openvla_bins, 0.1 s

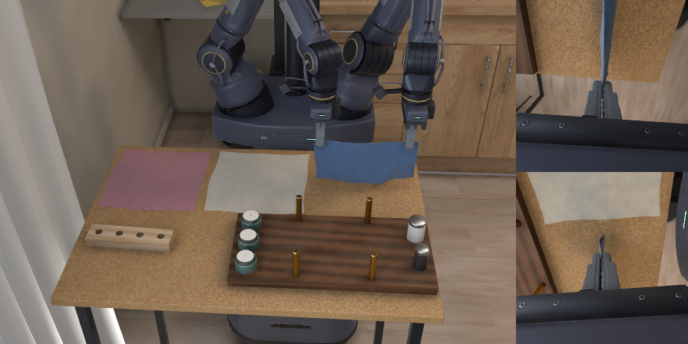R 153 -79 1548, 3 79 61, 10 -61 79, 2. L 368 -72 1529, 3 79 61, 9 -61 79, 2. Base. Camera 1026, -3 -79 -61

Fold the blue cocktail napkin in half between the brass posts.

126 124 122 125 128 128 3 127 124 121 127 128 128 0 128 128 128
